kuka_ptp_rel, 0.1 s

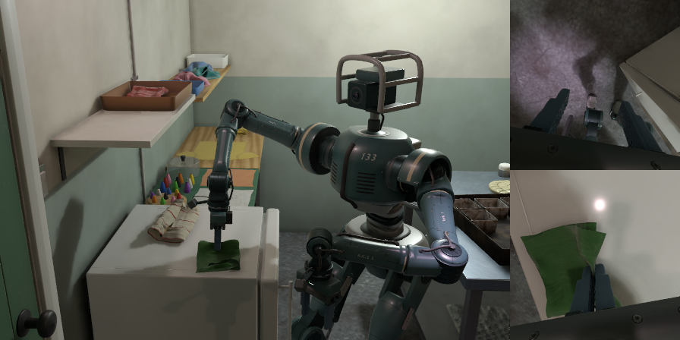R joints -58 143 38 102 -70 51 -97, 482 -227 38, 9 5 -99, -58 -81 -9, 4. L joints 64 42 -66 96 72 -97 50, 483 215 13, 0 0 -100, 3 -100 0, 67. Torso joints 360. Base. Camera 1286 964 773, -59 -74 -32, -78 63 0

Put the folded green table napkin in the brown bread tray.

R: PTP_REL {A1 0.23, A2 -0.05, A3 0.11, A4 -0.03, A5 0.23, A6 0.28, A7 -0.16}
R: GRIP(5.8)
